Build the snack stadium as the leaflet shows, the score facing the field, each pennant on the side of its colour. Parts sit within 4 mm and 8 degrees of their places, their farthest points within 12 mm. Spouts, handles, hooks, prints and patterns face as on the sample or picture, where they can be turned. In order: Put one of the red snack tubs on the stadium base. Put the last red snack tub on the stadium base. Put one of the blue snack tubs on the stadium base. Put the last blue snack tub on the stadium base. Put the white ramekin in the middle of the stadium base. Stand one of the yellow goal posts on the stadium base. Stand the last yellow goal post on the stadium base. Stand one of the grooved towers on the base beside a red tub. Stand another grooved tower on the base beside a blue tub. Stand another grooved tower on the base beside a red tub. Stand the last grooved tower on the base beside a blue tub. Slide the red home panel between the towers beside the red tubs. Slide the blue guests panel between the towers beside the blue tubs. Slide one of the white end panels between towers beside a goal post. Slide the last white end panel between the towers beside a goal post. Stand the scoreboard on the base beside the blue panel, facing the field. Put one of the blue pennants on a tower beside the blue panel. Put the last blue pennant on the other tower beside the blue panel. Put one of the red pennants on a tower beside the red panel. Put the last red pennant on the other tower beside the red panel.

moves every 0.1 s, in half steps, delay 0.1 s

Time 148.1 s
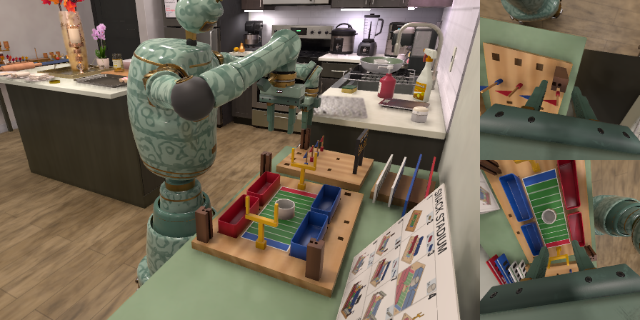C524 R527577466500600500410500543046e475541419 L566609579500600500549500587048e534561642

hold
hold
L500510502
L500522502500502498500
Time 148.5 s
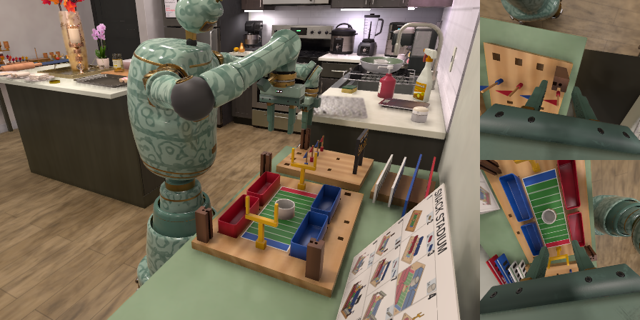C524 R527577466500600500410500543046e475541419 L567609578500600500549500587048e534561642

L498532500
L498534500
L498528500
L500518500
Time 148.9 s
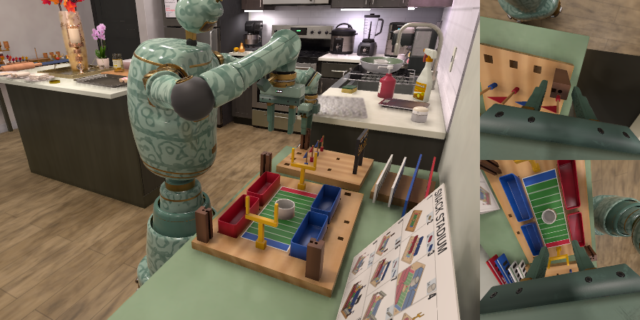C524 R527577466500600500410500543046e475541419 L566616578501600500549499587048e534565642

hold
hold
hold
L498500500500500500460
L498500500500500500460
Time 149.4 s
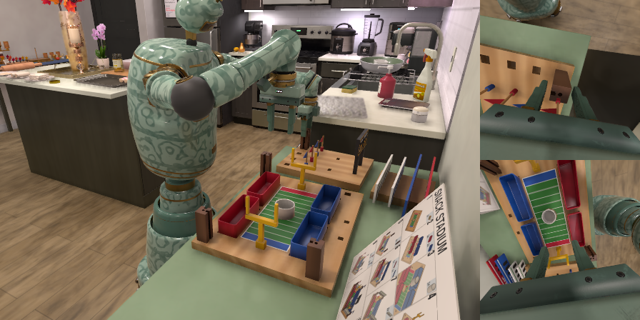C524 R527577466500600500410500543046e475541419 L567618578501600500549499587048e533566642

L500498500500500500460
L500498500
L500490500
L498474501
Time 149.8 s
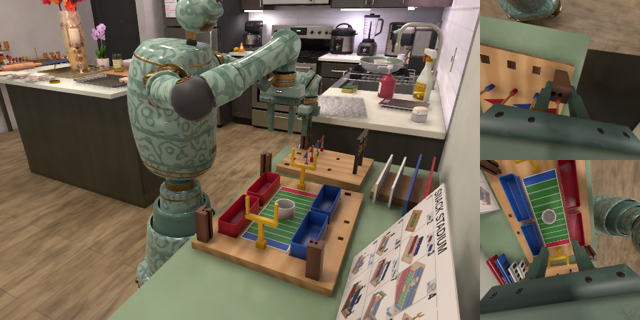C524 R527577466500600500410500543046e475541419 L567618578501600500549499587030e533566642

L497456503
L497440505
L493428519
L487418540e486456534
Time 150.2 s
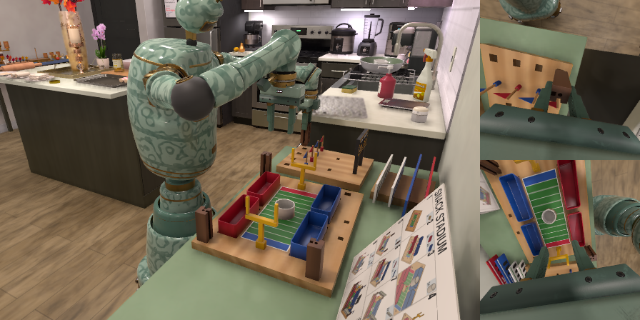C524 R527577466500600500410500543046e475541419 L566609579501600500550500587030e534561643

L482416551
L482424551
L485450540
L490484526
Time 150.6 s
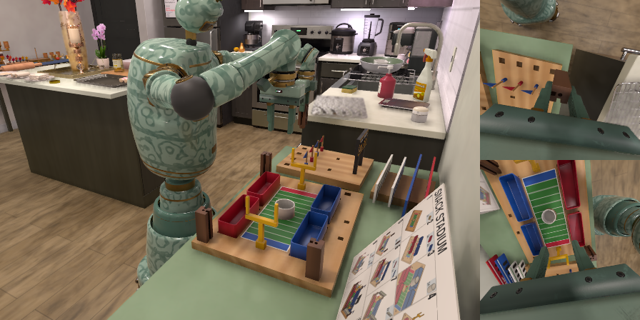C524 R527577466500600500410500543046e475541419 L563592588501600500550500587030e530551651

L494504515
hold
hold
hold
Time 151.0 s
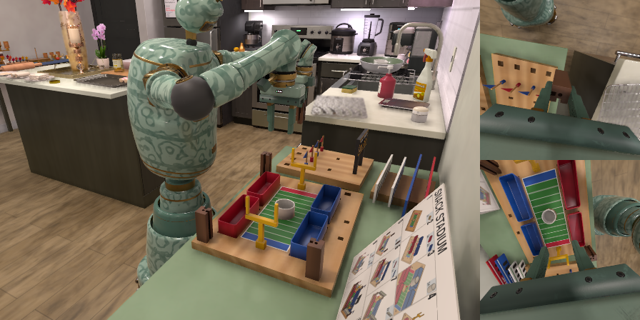C524 R527577466500600500410500544046e475541419 L562591592501600500549500587030e528550654

B500500498
B502501491
B504503482
B506505472
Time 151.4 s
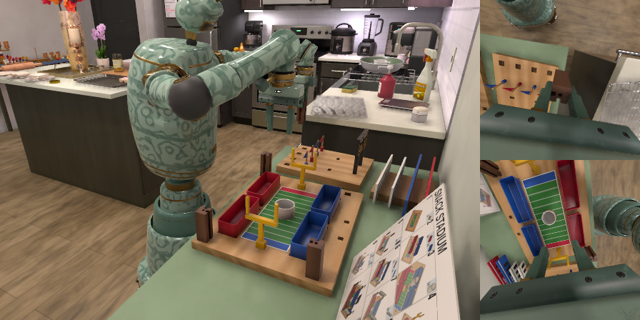C524 R526577465500600500411500545046e474541419 L563590590501600500551500586030e529550653

B508507463
B509508455
B511509448
B513510440
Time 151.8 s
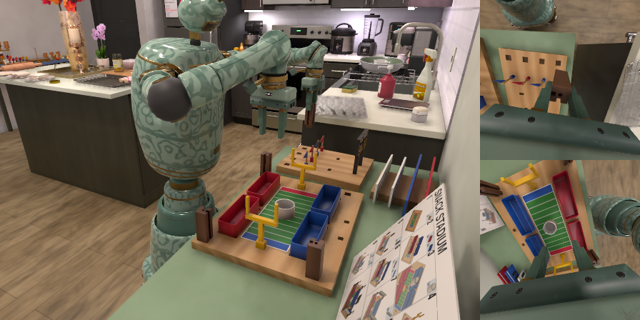C524 R519577457500600500417500555046e463541417 L570591577501600500561500579030e543550644

B514511434
B515512428
B516512425
B517513421
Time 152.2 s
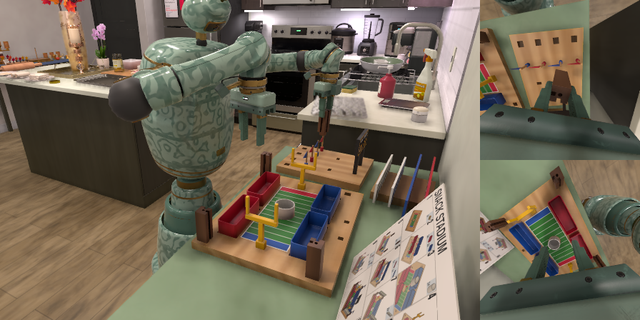C524 R505577445500600500430500571046e443541417 L580591552501600500576500565030e566550624

B518513419
B518514418
B517513419
B517513421
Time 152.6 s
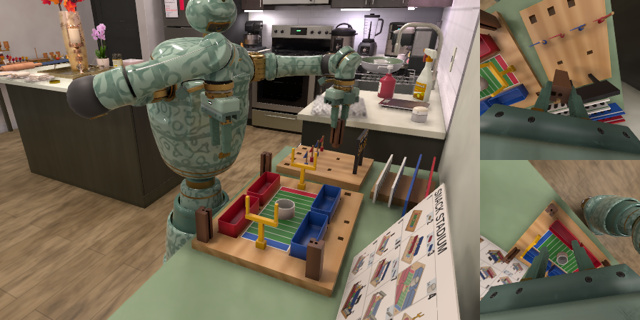C524 R485577434500600500449500586046e419541423 L584591520501600500589500545030e588550594

B517513424
B516512427
B514511433
B513510438
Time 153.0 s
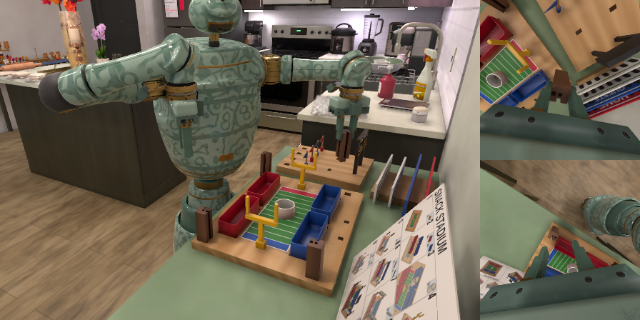C524 R465577429500600500470500595046e397541433 L581591490500600500597500524030e602550561

B512509445
B510508452
B508507461
B506505470
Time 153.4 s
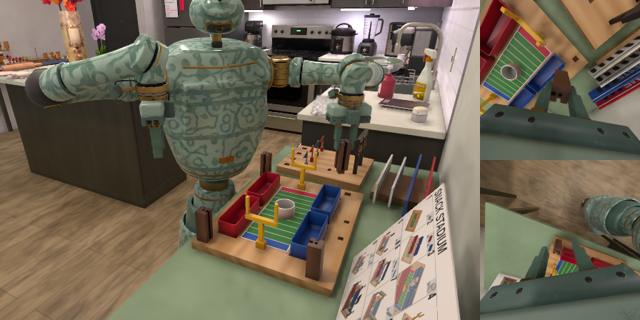C524 R451577428500600500486500599046e383541444 L574591470500600500600500508030e607550535

B504504479
B502502488
hold
hold
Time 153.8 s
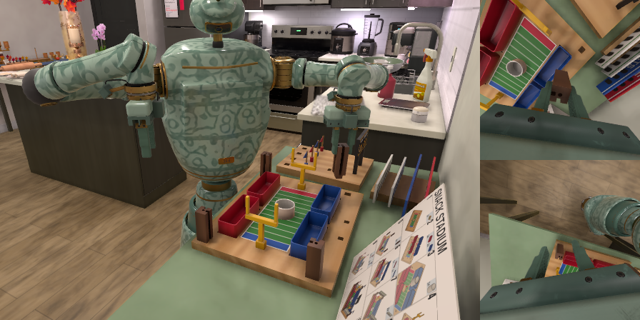C524 R445577429500600500491500600046e378541449 L571591464500600500600500502030e607550524

hold
hold
L512506511500508500500
L526516522500516500500
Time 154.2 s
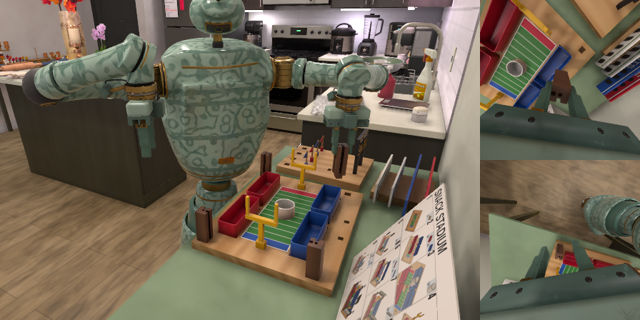C524 R445577429500600500491500600046e378541449 L572591464500600499600500501030e607550524

L543528535500526500500
L559538547500536500500
L567544555500542500500
L567548555500542500500
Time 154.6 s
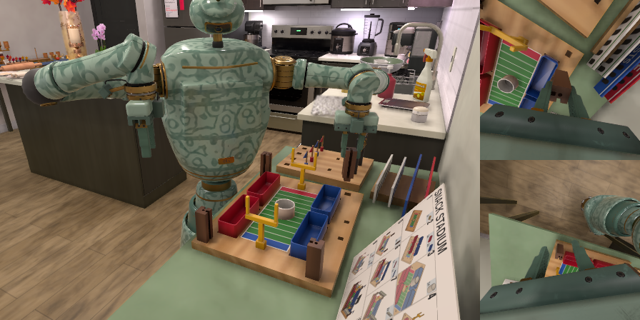C524 R446577429500600500491500600046e378541449 L582598472500600499598500479030e611555535

L554552543500534500500
L534552529500522500500
L517546514500512500500
L505536505
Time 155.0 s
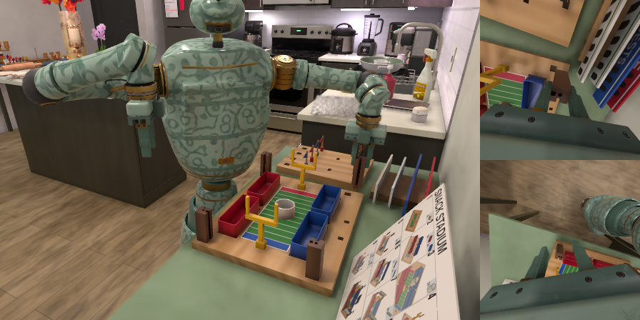C524 R446577429500600500491500600046e378541449 L592609480500600500591500458030e613560548

L500520502
hold
hold
hold
L491504502500502500500
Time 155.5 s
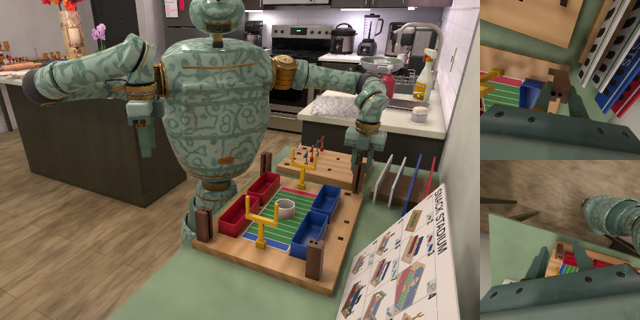C524 R446577429500600500491500600046e378541449 L593613481500600500591500458030e613561550

L485508503
L489508502
L496508501
L500510500
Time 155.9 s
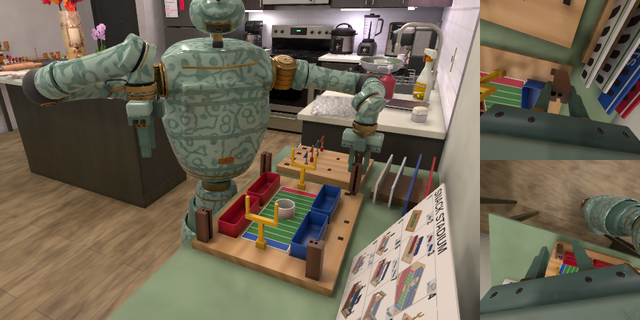C524 R445577429500600500491500600046e378541449 L591614481500600500590500457030e613562549

L500510500
L500512500
L500520500
L500528500
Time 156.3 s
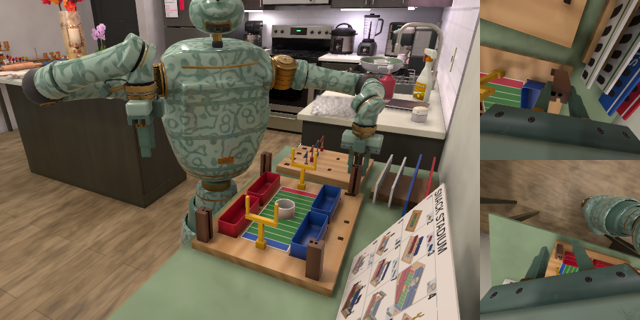C524 R445577429500600500491500600046e378541449 L591615481500600500590500457030e612562549

L500536502
L501544502
L501552502
L501554502
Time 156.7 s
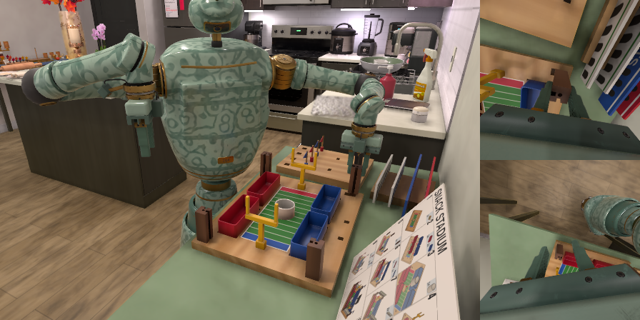C524 R445577429500600500491500600046e378541449 L590615481500600499590499457030e612563549

hold
L500514502
hold
L500510502
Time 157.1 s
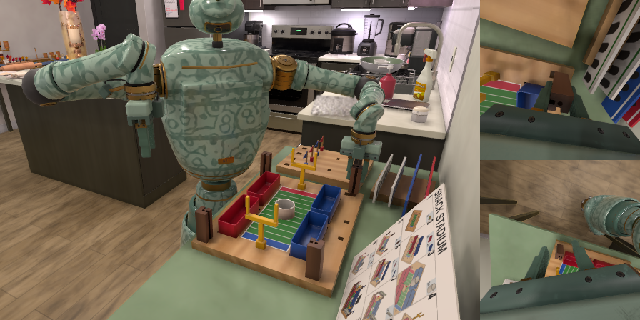C524 R445577429500600500491500600046e378541449 L591620481500600499590500457030e612564549

L497502503
L492492506502502500500
L483486510
L479486511500500498500
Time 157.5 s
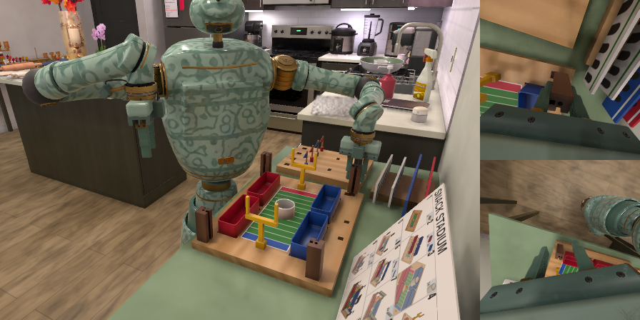C524 R446577429500600500491500600046e378541449 L590620481500600500590500456030e612564549

L486492509
hold
hold
hold
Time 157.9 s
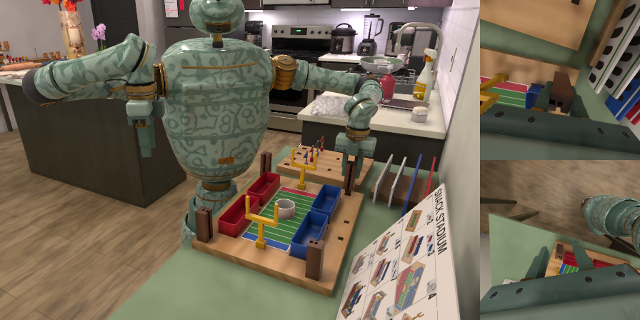C524 R445577429500600500491500600046e378541449 L587618483501600500590499456030e612563550

hold
L498508500
L498514500498500501500
L498514500
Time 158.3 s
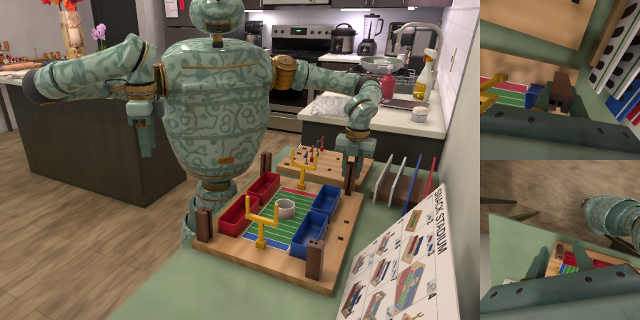C524 R445577429500600500491500600046e378541449 L587620483501600500590499456030e612564550

L500512500498498500500
L500512502
L500514502
L500518502
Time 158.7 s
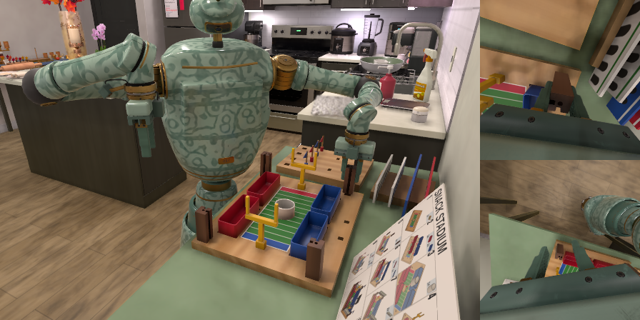C524 R445577429500600500491500600046e378541449 L587622482501600498590499457030e612565550

L500524502
L500528502
L500526502
L500524502
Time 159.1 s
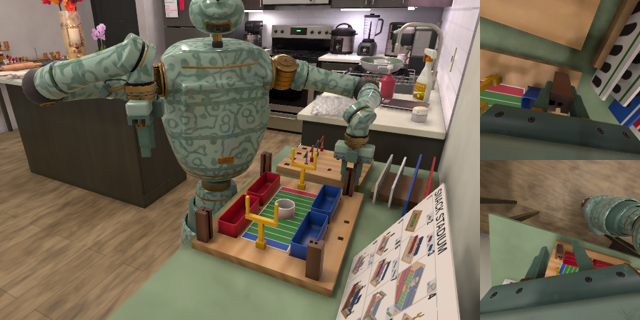C524 R445577429500600500491500600046e378541449 L587625482501600498590499457031e612566550

hold
hold
hold
L501512502
L501510502502502500514
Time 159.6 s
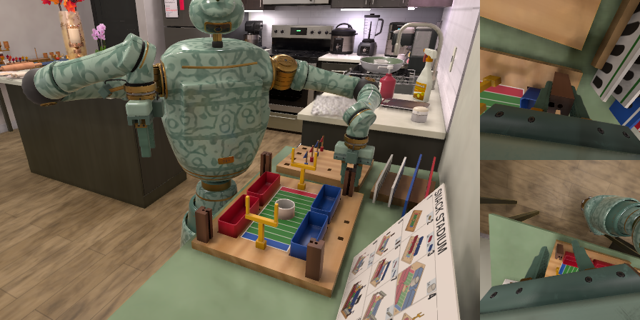C524 R445577429500600500491500600046e378541449 L587625482500600498590499457031e612566550

hold
L500504502
hold
L500494502
